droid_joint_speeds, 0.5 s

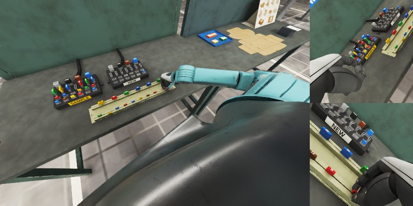R joints 2 66 -20 126 23 -62 60, 418 -356 35, 7 -1 -100, 98 -16 7, 2, tips 15 37 124, 24 54 125, 6 54 125. L joints 78 93 -61 139 84 -63 25, 365 302 238, 0 0 -100, -91 42 0, 0, tips 33 -78 95, 29 -110 121, 6 -40 64. Torso joints 347. Base. Camera 110 -42 529, 43 -33 -84, -61 -80 0

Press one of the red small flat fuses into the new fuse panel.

[0.48, -0.24, -0.14, -0.08, 0.14, -0.32, -0.22, 1.00, 0.000, 0.009, -0.002, 0.000, -0.007, -0.002, 0.000, -0.007, -0.002, 0.00, 0.00, 0.00, 0.00, 0.00, 0.00, 0.00, 1.00, 0.000, 0.000, 0.000, 0.000, 0.000, 0.000, 0.000, 0.000, 0.000, 0.000, 0.000, 0.000, 0.000]
